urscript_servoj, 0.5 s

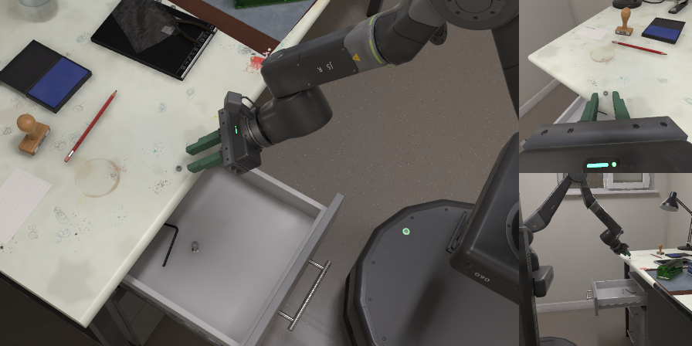R joints 81 52 86 108 24 53, 269 -603 295, 50 -64 -58, -79 -62 0, 26. Torso joints 369. Camera 692 -268 1243, -43 -21 -88, -51 86 5
servoj([1.4053, 0.8990, 1.4928, 1.8826, 0.4215, 0.9251])
rq_move(196)
set_torso([0.369])

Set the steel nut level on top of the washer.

servoj([1.3762, 0.9496, 1.4192, 1.8698, 0.3947, 0.9628])
